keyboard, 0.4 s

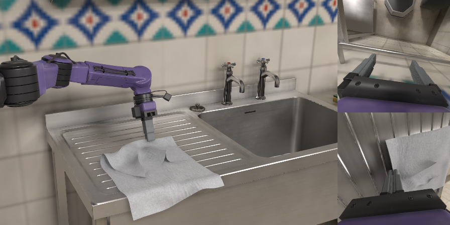R -65 649 1516, 17 92 -35, 39 -39 -83, 2. L -789 332 1419, 0 100 0, -90 0 -43, 94. Camera 683, 0 34 94, 100 0 0

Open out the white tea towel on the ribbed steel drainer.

R> a3 w7 i1 j1 z3
